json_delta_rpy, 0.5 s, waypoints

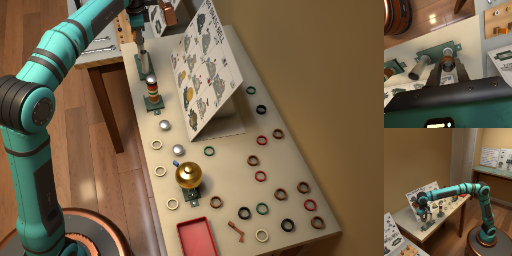R 686 420 109, 0 0 -100, 41 91 0, 33. Camera 266 -535 959, 33 48 -81, 82 -57 0

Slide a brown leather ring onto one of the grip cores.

{"arm": {"position": {"x": 0.3, "y": -0.2, "z": -69.3}, "rotation": {"roll": 0.1, "pitch": 0.0, "yaw": 0.0}, "grip": 0.21}}
